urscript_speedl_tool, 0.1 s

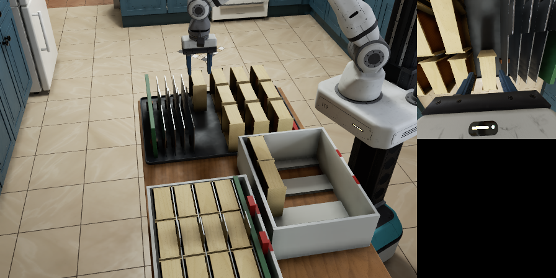R -33 727 1313, -1 100 -1, -99 -1 -17, 56. Base. Camera 876, 0 62 79, 100 0 0

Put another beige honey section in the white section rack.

speedl(in_tool([-0.033, 0.005, 0.004, 0.00, 0.00, 0.00]), a=5)
rq_move(125)
set_base([0.000, 0.000, 0.00])
